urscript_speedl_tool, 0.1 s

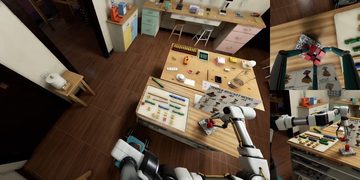R 687 869 145, 0 100 -2, -41 2 91, 60, tips 0 -34 199, 32 19 199, -32 19 199. Base. Camera 1005, -1 88 48, 100 1 0

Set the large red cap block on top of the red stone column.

speedl(in_tool([-0.072, -0.090, 0.003, 0.12, -0.04, 0.01]), a=5)
rq_move(191)
set_thumb([0.000, 0.000, 0.000])
set_index([0.000, 0.000, 0.000])
set_middle([0.000, 0.000, 0.000])
set_base([0.000, 0.000, 0.00])
